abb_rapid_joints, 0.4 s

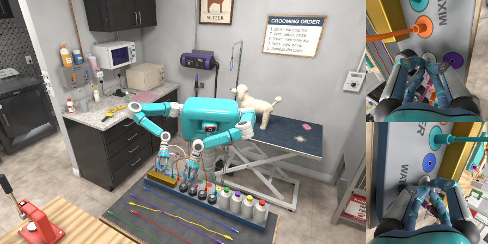R joints 92 74 -107 135 32 -60 146, 464 -264 976, 69 3 -73, 55 -67 49, 2, tips 0 -1 121, 15 0 122, 0 15 123, -8 0 123. L joints 102 17 -94 77 -97 57 -77, 525 -78 986, 38 -20 -90, -89 -33 -31, 5, tips 0 3 122, 13 0 122, 0 -15 122, -6 0 123. Torso joints 469. Base. Camera 1495 82 1923, -86 -17 -48, -19 98 -1
T_ROB_R: MoveAbsJ [91.7,73.8,-107.0,135.0,31.9,-60.2,145.9], vmax, fine, tool0;
T_ROB_R: g_MoveTo 2.1;
T_ROB_R: Set_thumb [0.0,-0.9,121.3];
T_ROB_R: Set_index [14.7,0.0,122.1];
T_ROB_R: Set_middle [0.0,14.6,122.7];
T_ROB_R: Set_ring [-7.5,0.0,123.3];
T_ROB_L: MoveAbsJ [102.4,16.9,-93.6,76.6,-96.6,56.9,-76.9], vmax, fine, tool0;
T_ROB_L: g_MoveTo 5.3;
T_ROB_L: Set_thumb [0.0,3.5,122.0];
T_ROB_L: Set_index [13.5,0.0,121.8];
T_ROB_L: Set_middle [0.0,-15.2,121.9];
T_ROB_L: Set_ring [-5.7,0.0,123.1];
Set_torso [468.9];
Set_base [0.0,0.0,0.0];

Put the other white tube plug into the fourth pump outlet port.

T_ROB_R: MoveAbsJ [91.6,73.2,-107.0,134.6,32.7,-60.3,145.8], vmax, fine, tool0;
T_ROB_R: g_MoveTo 0.0;
T_ROB_R: Set_thumb [0.0,8.8,114.7];
T_ROB_R: Set_index [-2.6,0.0,112.2];
T_ROB_R: Set_middle [0.0,-4.0,111.9];
T_ROB_R: Set_ring [12.3,0.0,110.3];
T_ROB_L: MoveAbsJ [101.7,16.5,-94.0,76.1,-97.0,56.5,-77.0], vmax, fine, tool0;
T_ROB_L: g_MoveTo 0.0;
T_ROB_L: Set_thumb [0.0,-20.3,103.2];
T_ROB_L: Set_index [-15.5,-6.0,101.8];
T_ROB_L: Set_middle [-5.0,19.8,94.0];
T_ROB_L: Set_ring [28.6,0.0,90.7];
